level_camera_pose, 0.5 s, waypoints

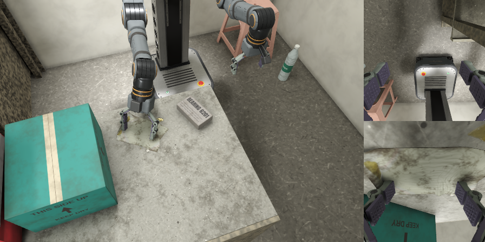R -149 800 472, -16 87 -47, 94 -1 -34, 97. L 261 761 739, 0 100 0, -95 0 -32, 106. Camera 1590, 1 84 55, 100 -1 0
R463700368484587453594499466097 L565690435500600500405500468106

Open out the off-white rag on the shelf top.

R463701368484587453594500466096
